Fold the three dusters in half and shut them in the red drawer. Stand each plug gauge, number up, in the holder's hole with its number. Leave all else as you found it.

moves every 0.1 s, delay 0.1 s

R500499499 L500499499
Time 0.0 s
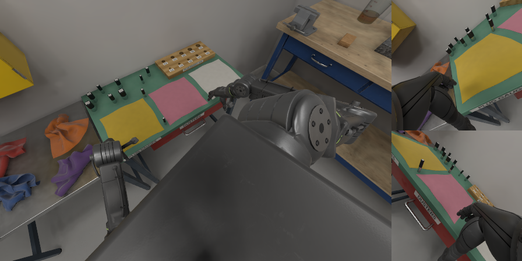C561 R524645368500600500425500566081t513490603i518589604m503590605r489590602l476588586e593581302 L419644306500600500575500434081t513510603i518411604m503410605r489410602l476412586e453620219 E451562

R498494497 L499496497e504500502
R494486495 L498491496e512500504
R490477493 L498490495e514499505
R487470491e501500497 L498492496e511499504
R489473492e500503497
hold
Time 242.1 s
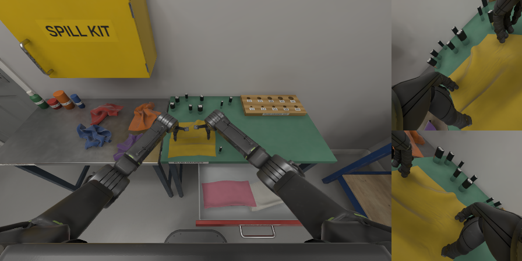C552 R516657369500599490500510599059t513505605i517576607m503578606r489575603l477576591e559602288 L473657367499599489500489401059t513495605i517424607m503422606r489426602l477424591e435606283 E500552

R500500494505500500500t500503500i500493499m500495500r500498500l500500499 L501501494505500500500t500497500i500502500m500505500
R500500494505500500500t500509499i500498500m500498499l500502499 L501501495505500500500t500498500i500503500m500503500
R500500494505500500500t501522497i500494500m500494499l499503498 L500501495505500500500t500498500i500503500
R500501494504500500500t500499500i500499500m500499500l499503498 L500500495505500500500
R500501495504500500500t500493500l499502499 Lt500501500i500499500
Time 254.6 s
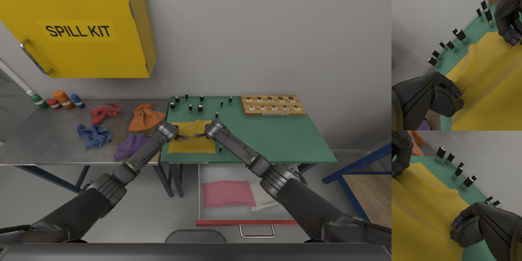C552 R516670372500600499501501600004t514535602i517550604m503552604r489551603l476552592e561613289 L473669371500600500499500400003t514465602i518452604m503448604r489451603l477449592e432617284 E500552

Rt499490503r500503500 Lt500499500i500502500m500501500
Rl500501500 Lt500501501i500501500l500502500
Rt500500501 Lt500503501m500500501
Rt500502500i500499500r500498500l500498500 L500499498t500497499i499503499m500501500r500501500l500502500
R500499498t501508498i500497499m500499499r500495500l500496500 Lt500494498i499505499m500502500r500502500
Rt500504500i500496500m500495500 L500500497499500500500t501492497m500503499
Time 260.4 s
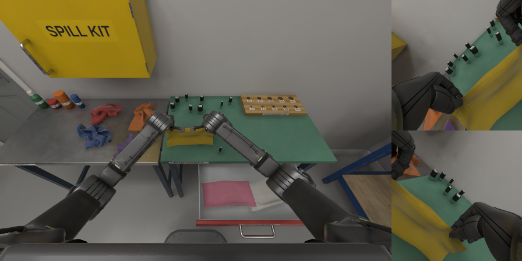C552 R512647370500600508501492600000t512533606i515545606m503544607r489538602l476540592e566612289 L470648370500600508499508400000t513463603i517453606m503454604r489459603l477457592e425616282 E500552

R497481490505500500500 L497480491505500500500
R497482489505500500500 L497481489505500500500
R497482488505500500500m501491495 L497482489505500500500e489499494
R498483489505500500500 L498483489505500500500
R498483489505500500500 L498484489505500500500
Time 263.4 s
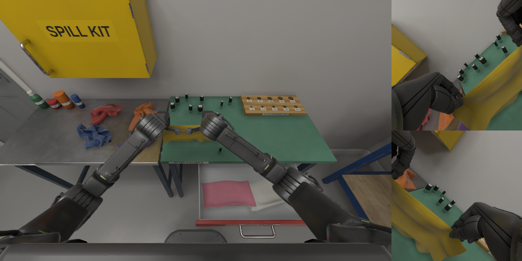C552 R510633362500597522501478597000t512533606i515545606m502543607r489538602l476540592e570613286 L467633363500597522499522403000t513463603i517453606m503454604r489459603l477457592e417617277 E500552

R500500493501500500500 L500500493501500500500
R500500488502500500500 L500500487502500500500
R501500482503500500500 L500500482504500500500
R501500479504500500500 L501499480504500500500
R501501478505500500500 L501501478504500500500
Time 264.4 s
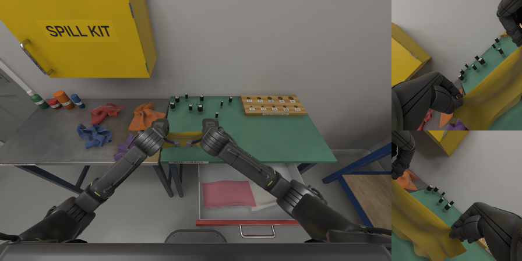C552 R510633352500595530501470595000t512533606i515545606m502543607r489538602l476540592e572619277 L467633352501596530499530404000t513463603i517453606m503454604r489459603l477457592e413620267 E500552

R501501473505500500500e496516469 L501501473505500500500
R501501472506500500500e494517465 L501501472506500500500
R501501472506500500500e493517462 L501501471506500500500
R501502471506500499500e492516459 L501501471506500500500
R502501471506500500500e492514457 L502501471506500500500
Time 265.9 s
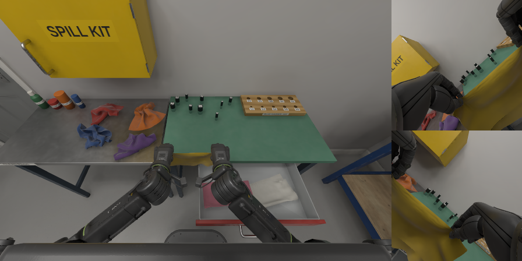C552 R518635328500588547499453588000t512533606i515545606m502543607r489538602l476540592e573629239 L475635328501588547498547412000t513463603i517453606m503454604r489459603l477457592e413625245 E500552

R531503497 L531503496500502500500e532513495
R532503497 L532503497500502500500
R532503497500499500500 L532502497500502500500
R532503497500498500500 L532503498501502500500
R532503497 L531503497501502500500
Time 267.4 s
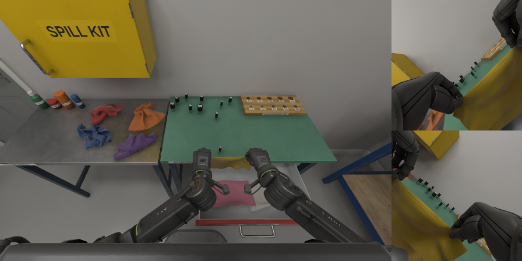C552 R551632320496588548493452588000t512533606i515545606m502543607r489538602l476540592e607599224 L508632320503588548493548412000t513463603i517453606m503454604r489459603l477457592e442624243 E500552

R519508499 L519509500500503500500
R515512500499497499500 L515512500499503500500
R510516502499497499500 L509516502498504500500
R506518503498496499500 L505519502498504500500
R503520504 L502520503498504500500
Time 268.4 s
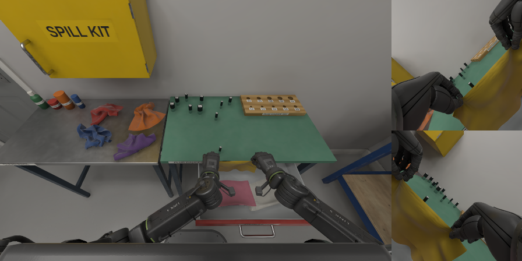C552 R561644322493589544486455588000t512533606i515545606m502543607r489538602l476540592e610596224 L518644322507590544485545412000t513463603i517453606m503454604r489459603l477457592e445624246 E500552

R500518503498497499500 L499519503498503500500
R499516503498497499500 L499517503498503500500
R499512502 L499512502
hold
hold
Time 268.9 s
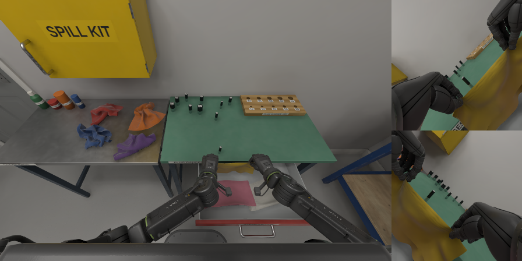C552 R561650323492591542482458589000t512533606i515545606m502543607r489538602l476540592e609598226 L518651323508591542482542411000t513463603i517453606m503454604r489459603l477457592e444624247 E500552

hold
hold
hold
R500499499500499500500
hold
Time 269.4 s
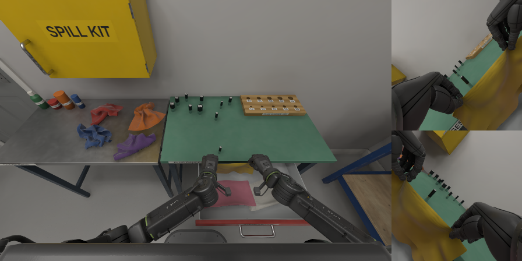C552 R561652324492591541482458589000t512533606i515545606m502543607r489538602l476540592e609598226 L518652324509591541481542411000t513463603i517453606m503454604r489459603l477457592e443624247 E500552

R499500499 L499500499
R499503499 L499503499
R499506499 L499506498
R499508499 L499509498
R499510499 L499510498
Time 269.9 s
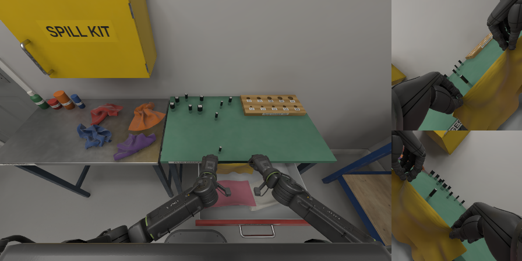C552 R561652324491591541481458589000t512533606i515545606m502543607r489538602l476540592e609598226 L518653324509591541481542411000t513463603i517453606m503454604r489459603l477457592e443624247 E500552

R499511498 L499512499
R499512498 L499512499
R499512498 L499513499
R499513499 L499513499
R499514499 L499514499
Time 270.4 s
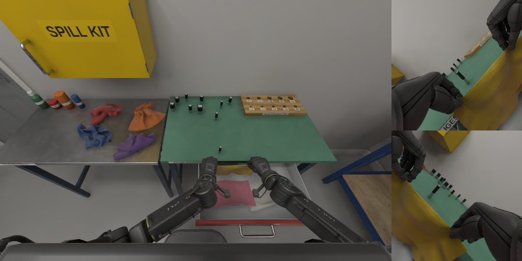C552 R561657323491591541481458589000t511533606i515545606m502543607r489538602l476540592e606600225 L518658323509591541481542411000t513463603i517453606m503454604r489459603l477457592e444624246 E500552

R499514499 L499514499
R499514498e493507499 L499514498500501500500
R499513496e493506498 L499513496
R499511493 L499511493
R499509490 L499509490
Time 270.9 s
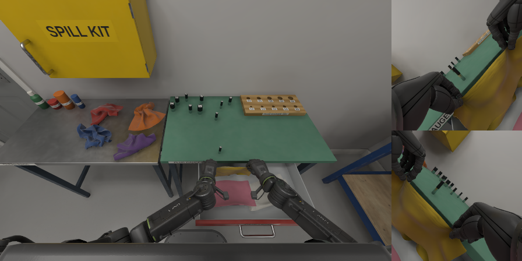C552 R561663323491591541481458589000t511533606i515545606m502543607r489538602l476540592e603603224 L518663323509591541481542411000t513463603i517453606m503454604r489459603l477457592e444624246 E500552

R500507487 L499506487
R500504485 L500505484e497501493
R500503483 L500503482
R499503482 L499503482
R499504481500501500500 L499503482
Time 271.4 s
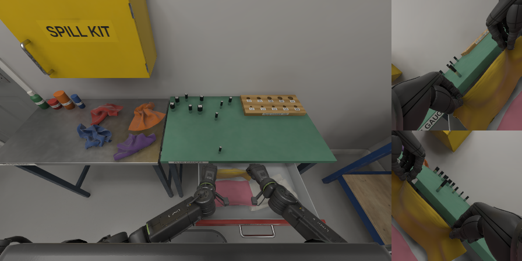C552 R561665318491591541481458589000t511533606i515545606m502543607r489538602l476540592e601604220 L518665318509591541481542411000t513463603i517453606m503454604r489459603l477457592e444624243 E500552

R499504482499501500500 L499505482500499500500
R499506482498502500500 L499506482498499500500
R499507483497502499500 L499507483497498500500
R499508484497502499500 L499508484496497501500
R498509484496502499500 L499510484496497501500
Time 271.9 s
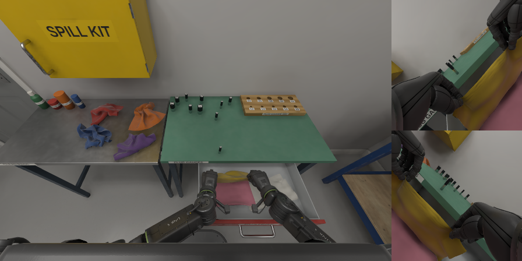C552 R561667312492592539482460590000t511533606i515545606m502543607r489538602l476540592e599604214 L518668312508592539482540410000t513463603i517453606m503454604r489459603l477457592e443625239 E500552

R499509484496503499500 L499510484496497501500
R499510484496503499500 L500510484496497501500
R499510485496503499500 L500510485496497501500
R499510485496503499500 L500509485496497501500
R499510486496503499500 L499510486496497500500
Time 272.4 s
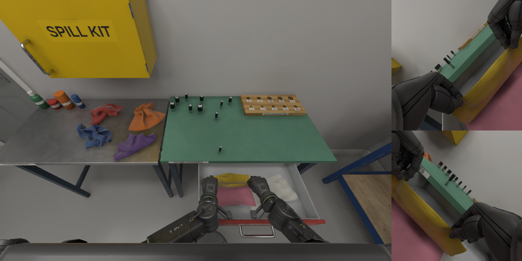C552 R561671307494593535485464592000t512533606i515545606m502543607r489538602l476540592e597604211 L518671307506593535485536408000t513463603i517453606m503454604r489459603l477457592e445625235 E500552

R499511487496503499500 L499511487496497500500
R499511489496503499500 L499512489496497500500
R498512490496503499500 L499512490496497501500
R499512491496503500500 L499512491496497501500
R499512491496503500500 L499512491496497500500
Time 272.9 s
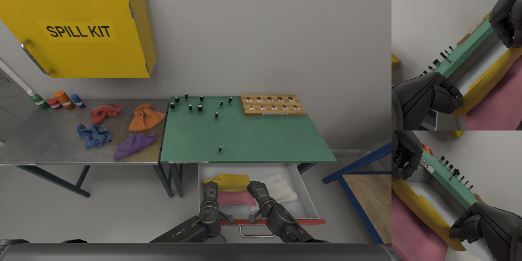C552 R561676302496595530489469595000t512533606i515545606m502543607r489538602l476540592e595605208 L518676302504595530488530405000t513463603i517453606m503454604r489459603l477457592e447625233 E500552

R499512491496503500500e498502501 L500512491496497500500
R499512491496504499500 L500512491496497500500
R499512492496503499500 L499512492496497500500
R499511493496503499500 L499511493496497500500e505499501
R499510494496503500500 L499510493496497500500e505499501
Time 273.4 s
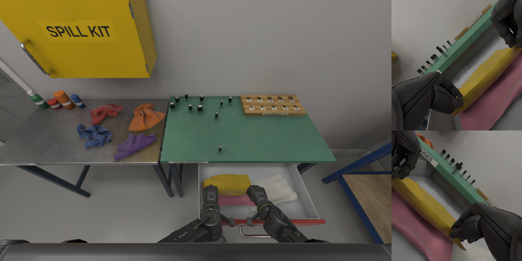C552 R561680299498597526492474596000t512533606i515545606m502543607r489538602l476540592e594606208 L518680299502597526492526404000t513463603i517453606m503454604r489459603l477457592e449625231 E500552

R499510494496503500500 L499510494497497500500e505499501
R499509494497503500500 L499510494497497500500e505500499
R499508494497502499500 L499509494497497500500
R499506495498502499500
hold
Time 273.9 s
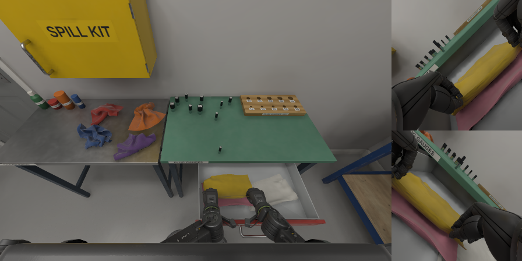C552 R561684296499598521496479598000t512533606i515545606m502543607r489538602l476540592e592607208 L518685296501598521496521402000t513463603i517453606m503454604r489459603l477457592e451625231 E500552

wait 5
L499500500
R499499500
hold
hold
Rt503522492i501486495m502493496r500501500l500501500 Lt501489495i500510496r500499500l500499500
Rt502510496i502495498m501500498r499508500l499506501 Lt501498499i501503498m500498500r500493500l499494501
Rt501496498i502506499m501509499r499513500l500513501 Lt500509501i501495500m500493501r500489500l499491500
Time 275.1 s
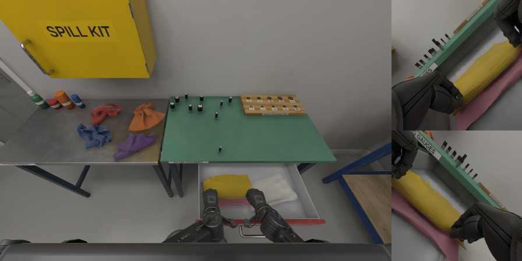C552 R561685296500598520497480598000t512533606i516545606m502543607r489538602l476540592e592607208 L518685296501598520497520402000t513463603i517453606m503454604r489459603l477457592e452624231 E500552

Rt500492498i500510499m500511499r500513500l500513500 Lt499512502i500493500m500492501l500489500
Rt500491498i500512498m500510499r501510500 L499500500t499514502i500492500m500493501r500491500l500493499
Rt500493500i500508500m500505500l501505499 Lt500507501i500496500m500497500l501495500
Ri500503501m500501500l501503500
Ri500500501
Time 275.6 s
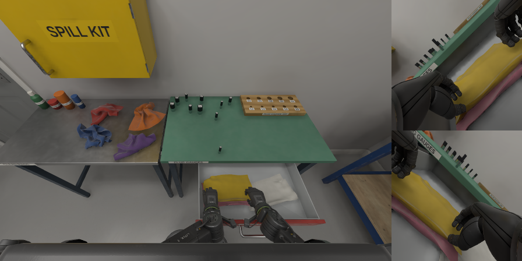C552 R561685296500598520497480598018t513525604i518555605m503555605r489554602l476554592e592607208 L518685296501598520497520402018t512476605i518445605m503446605r489446602l477445592e452624231 E500552

Ri500499500 Ll500499500
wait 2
R499494499 L499493499
R499488499500501500500 L499487498500499500500
R499482498499502500500 L499480498499498500500
R499478498t500498500i500503500m500503500r500503500l500503500 L498476497499497500500t500502500i500498500m500497500r500498500l500498500
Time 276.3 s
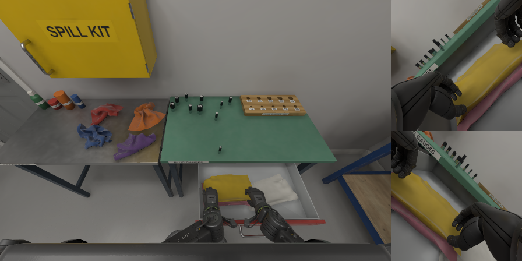C552 R561684295500598520497480598019t513524604i518554605m503555605r490555602l477556592e592607208 L518684296501598520497520402018t513476605i518446605m503446605r489445602l477443592e451624230 E500552

R499476496499502500500t500492500i500509500m500508500r500509500l500509500 L497473498t500508500i500492500m500492500r500492500l500492500
R500475494501502500500m500508500 L495471500501498500500t500510500i500489500m500489500r500490500l500490500
R502474491503502500500 L492470502503499500500m500492500l500492500
R503474488506501500500 L489470503504499500500
R504474486508500500500 L488470503505499500500e487500497
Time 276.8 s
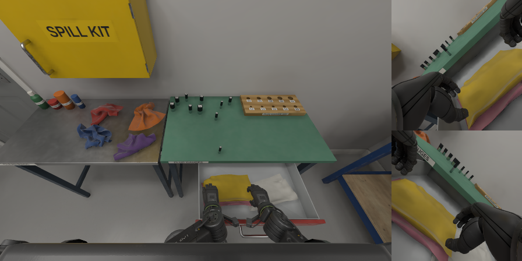C552 R561676294500598520499480598033t513517605i518562605m503562605r490563602l477564592e596603205 L517675295500598520499520402035t513484605i518437605m503437605r489437603l477435592e450624227 E500552

R504475484509500500500 L487469504506499500500
R505475483509500500500e491484468 L487470505507500500500
R505476483509500500500e488484467 L487470505506500500500
R505477484509500500500e485485468 L488472505506500500500
R504479486509500500500 L488474504505500500500
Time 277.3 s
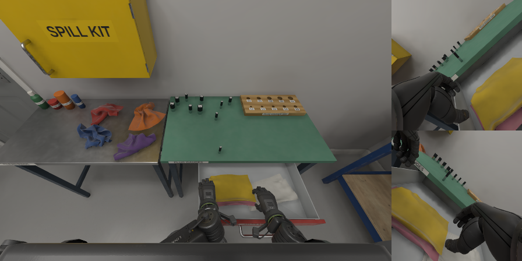C552 R563666289500595530500470595035t513516604i518563605m503563605r490564602l477565592e594597194 L513663297500596527500527404040t513486605i518434605m503435605r489435602l477433592e445624226 E500552

R504481487508500500500 L489476504505500500500
R503483488507500499500 L490479503505500501500
L493485503
R501493495
hold
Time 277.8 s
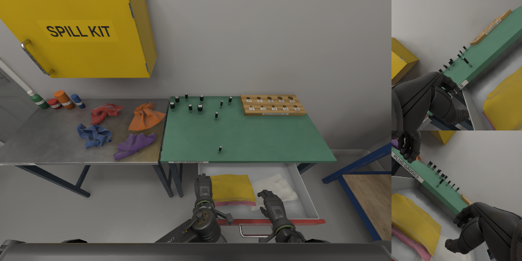C552 R565658284500592540500460592035t513516604i518563605m503563605r490564602l477565592e587592184 L509654299500594533500533406040t513486605i518434605m503435605r489435602l477433592e442624226 E500552

hold
hold
hold
R498500493t500503500i500497500m500497500r500497500l500499500 L495498500
R498501486501500500500t500505500i500498500m500498500l500497500 L490497501
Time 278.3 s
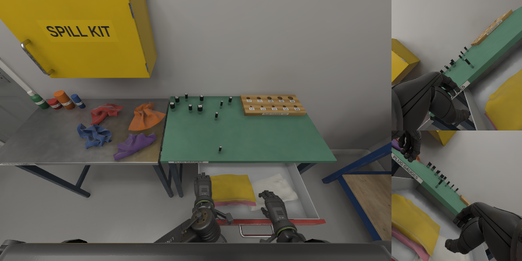C552 R565658284500591540500460591035t513516604i518563605m503563605r490564602l477565592e586592183 L509653299500594534500534406040t513486605i518434605m503435605r489435602l477433592e441624226 E500552

R497502479502500500500t501514497i500493499m500496499 L485495502501500499500
R497502475t500504500i500498500m500498500 L482494503
R497502472502500500500t500497500m500499500 L480493504502500499500
R497503470502500500500 L479493505e486497494
R497504468502500500500i500501500 L478493505502500500500e488496489
